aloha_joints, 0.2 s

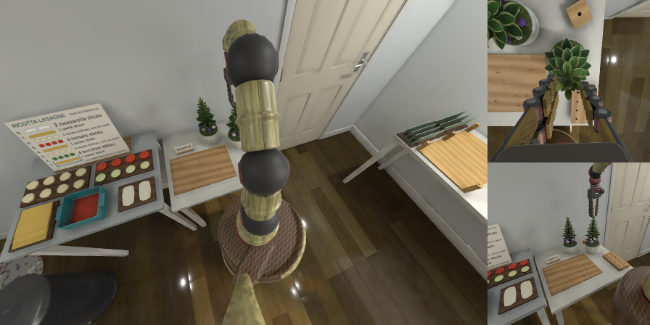R joints 49 13 30 70 0 66 -13, 449 -476 360, 0 0 -100, -58 -82 0, 32. Torso joints 242. Base. Camera 12 129 958, 27 -43 -86, -84 -54 0
[0.849, 0.226, 0.525, 1.230, -0.002, 1.157, -0.234, 0.24, 0.242, 0.000, 0.000, 0.000]

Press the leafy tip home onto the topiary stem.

[0.849, 0.227, 0.527, 1.231, -0.003, 1.151, -0.233, 0.20, 0.242, 0.000, 0.000, 0.000]
